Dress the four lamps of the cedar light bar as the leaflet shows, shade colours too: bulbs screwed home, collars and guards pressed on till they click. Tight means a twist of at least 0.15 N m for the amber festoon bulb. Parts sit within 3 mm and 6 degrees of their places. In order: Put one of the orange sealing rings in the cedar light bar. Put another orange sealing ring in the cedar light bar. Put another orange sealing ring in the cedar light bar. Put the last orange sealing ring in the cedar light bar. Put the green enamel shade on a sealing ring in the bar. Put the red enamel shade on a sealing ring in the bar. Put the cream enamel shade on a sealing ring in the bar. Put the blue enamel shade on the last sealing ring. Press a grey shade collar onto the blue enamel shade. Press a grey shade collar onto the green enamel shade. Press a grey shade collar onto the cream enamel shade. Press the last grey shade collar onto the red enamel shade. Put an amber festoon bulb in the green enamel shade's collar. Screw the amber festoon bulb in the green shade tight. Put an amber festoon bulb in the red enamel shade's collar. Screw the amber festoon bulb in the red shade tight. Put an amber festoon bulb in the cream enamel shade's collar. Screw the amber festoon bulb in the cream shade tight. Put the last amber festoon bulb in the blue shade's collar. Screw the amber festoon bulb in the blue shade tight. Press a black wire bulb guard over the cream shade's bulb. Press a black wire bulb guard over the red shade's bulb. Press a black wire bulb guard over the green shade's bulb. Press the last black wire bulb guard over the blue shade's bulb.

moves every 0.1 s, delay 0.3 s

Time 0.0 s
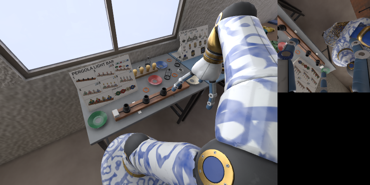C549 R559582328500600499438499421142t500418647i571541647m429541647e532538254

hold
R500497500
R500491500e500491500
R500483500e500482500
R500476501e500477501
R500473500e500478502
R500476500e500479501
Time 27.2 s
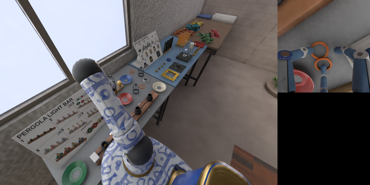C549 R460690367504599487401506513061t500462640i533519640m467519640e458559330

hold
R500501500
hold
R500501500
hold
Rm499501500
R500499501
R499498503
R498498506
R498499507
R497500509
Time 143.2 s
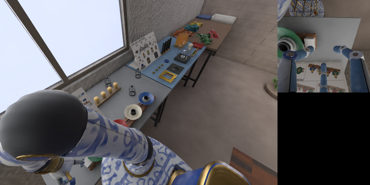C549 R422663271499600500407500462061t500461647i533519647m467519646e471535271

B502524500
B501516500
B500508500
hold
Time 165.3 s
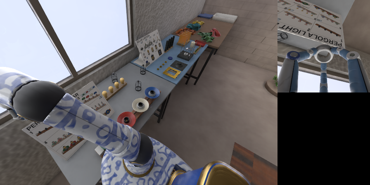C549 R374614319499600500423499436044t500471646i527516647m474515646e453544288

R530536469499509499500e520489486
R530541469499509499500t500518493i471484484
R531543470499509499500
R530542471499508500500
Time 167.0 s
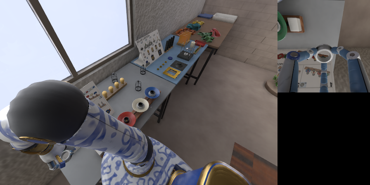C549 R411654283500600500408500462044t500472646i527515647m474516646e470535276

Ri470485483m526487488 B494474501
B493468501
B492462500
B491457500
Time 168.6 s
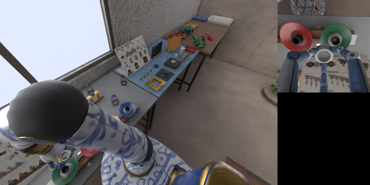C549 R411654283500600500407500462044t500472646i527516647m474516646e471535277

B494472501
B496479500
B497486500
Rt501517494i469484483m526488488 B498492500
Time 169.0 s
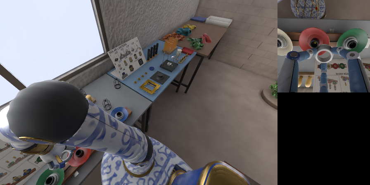C549 R411654283500600500407500462044t500472646i527516647m474516646e470535276

hold
hold
hold
R500503501
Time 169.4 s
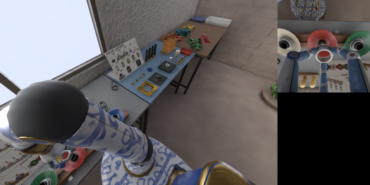C549 R411654283500600500407500462044t500472646i527516647m474516646e469535276

R500508501
R500515502500499500500
R500520503
R500519503500499500500
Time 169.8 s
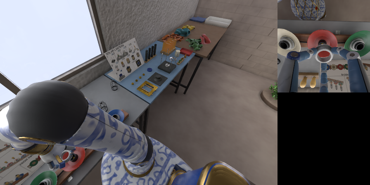C549 R411655283500600500407500462044t500472646i527516647m474516646e468535276

R500514502t501517493i469484481
R500507501
R500503500
hold
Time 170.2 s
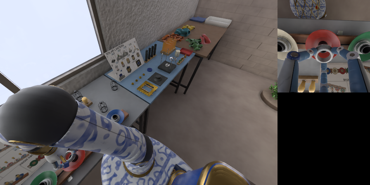C549 R411662284500600500408500461044t500472646i527516647m474516646e463538275

hold
hold
hold
hold
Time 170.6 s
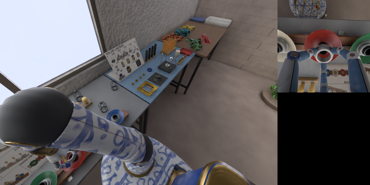C549 R411664284500600500408500461044t500471646i527516647m474516646e462538275

R503504501500499501500
R505507501
R503508501500500501500
R501507500
R500507500
R500507500
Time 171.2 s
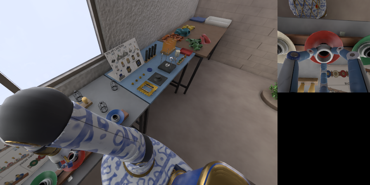C549 R412666285499600500408499461044t500471646i527516647m474515646e461539276

Rt501517494i469484482m526489489
hold
hold
R500510500
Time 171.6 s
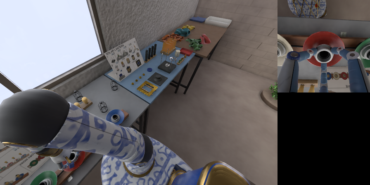C549 R412669285499600500408499461044t500472646i527516647m474516646e459540276

R500519500
R500519500
R500513500t501516493i472485484m526489488
R501510500t500519491i475485487m526485487
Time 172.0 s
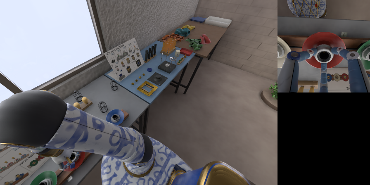C549 R412673285499600500408499461043t500472646i525515646m474516646e456542276

hold
R501506500
R501503500
R501500500
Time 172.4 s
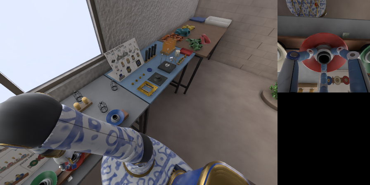C549 R412675285498600500408498461043t500471645i525515645m473515645e455542276

R501499500
R501498500
hold
hold
R501499500t500510497i487492495m514492495
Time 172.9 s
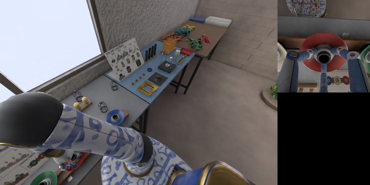C549 R412674285499600500408499461043t500471645i525515645m473515646e456542276

R501500500t500499500i499500500m501500500
Ri501500500m499500500
R501499500t500498500i501501500m499501500
R500498500t500498500i502501500m499500500
R500496500t500497500i502501500m499501500
R500493501t500495500i505502500m496502500
R500489502t500495501i505502501m495503500
R497482505t500495501m497502500
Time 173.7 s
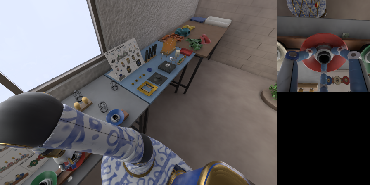C549 R412674285499600500408499461049t500469646i528517645m471517646e456542276

R494477510
R489480520
R484486532
R477492542500501500500e487507513
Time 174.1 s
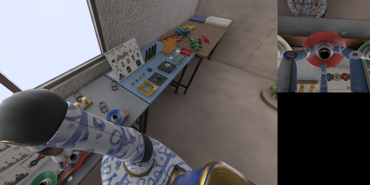C549 R411668286498600500408499461059t500463646i532519646m467519646e461539277

R474495549500502500500
R472496552500502499500
R472496554
R471497554501502500500
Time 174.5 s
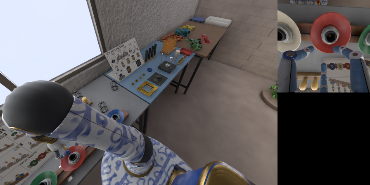C549 R403662301499600499408499461060t500462646i532519646m467519646e456541283

R472497553
R472497553501502501500
R472496553501502501500
R472497551501502500500e479531525
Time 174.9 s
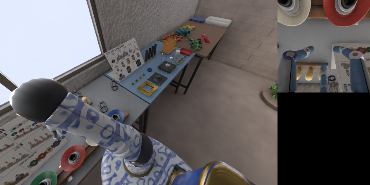C549 R391661323500600499407500464060t500462646i532519646m467519646e446550294

R473498549e481534525
R477501541
R483504532500501501500
R488508521
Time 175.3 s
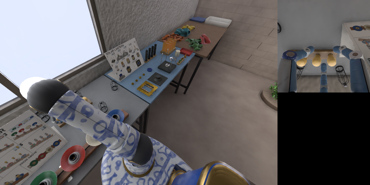C549 R379659346501600499406501466060t500462646i532519646m467519646e438563306

R493511511
R497508505
R499504502
hold
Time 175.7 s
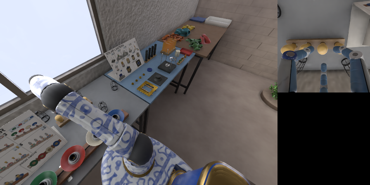C549 R372662358501600499405500467060t500462646i532519646m467519646e434574313

hold
hold
R501505500501500500500
R502511500
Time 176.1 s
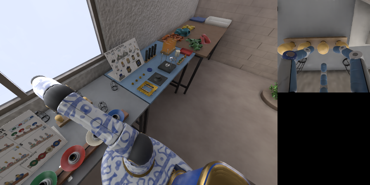C549 R372664359500600499405500467060t500462646i532519646m467519646e434575313

R501516500
R500520500
R500521500
R500518500
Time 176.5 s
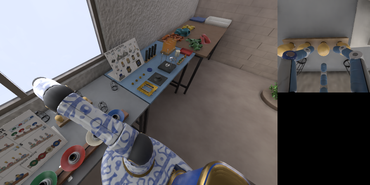C549 R372668359500600500405500467060t500462646i532519646m467519646e433576314

R500511500
hold
hold
hold
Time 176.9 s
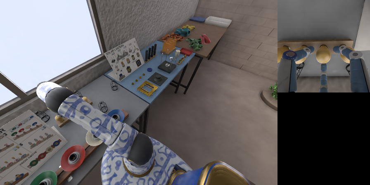C549 R372675359500600500405500467060t500462646i532519646m467519646e432580314

Rt500505500i496497500m504497500
Rt500511500i491495500m509495500
Rt500512500i490494500m510494500
Rt500511500i490495500m510494500
Rt500502499i496498499m503498499
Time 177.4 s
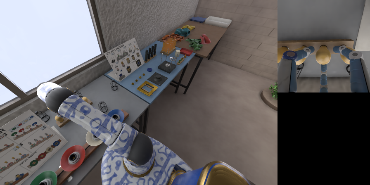C549 R372675359500600500405500467052t500466647i530517646m470517646e432580314

Rt500505498i492496497m507496497
Rt500510496i487492494m513493494
Rt500512496i486492494m515492494
R501497500t500511496
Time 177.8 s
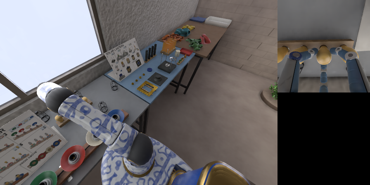C549 R372675359500600500405500467039t500473646i523514646m475514646e432580314

R501492500i486492494
R502484498
R504476494
R509473484500496500500
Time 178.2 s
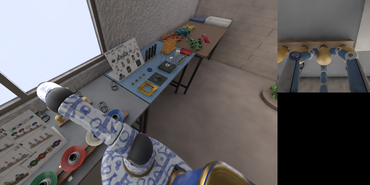C549 R372674359500600500405500467037t500475646i523513646m477514646e432579314

R515475471500489500500
R520477460500477500500
R523479452500463499500e524458474
R523481447500452498500
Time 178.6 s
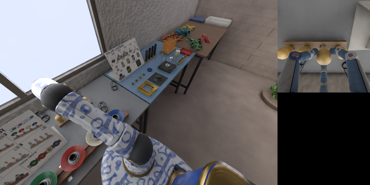C549 R376664352499600501408500461037t500475646i523513646m477514646e437567309

R520484445500446498500
R517487445500443499500
R515491445500443499500
R513493444501443498500
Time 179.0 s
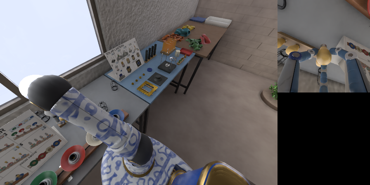C549 R385656331499600501451500413037t500475646i523513646m477514646e448550299

R510494443501443498500
R507495443500443499500
R504495443500444499500e507494488
R501494443500444499500e503497487
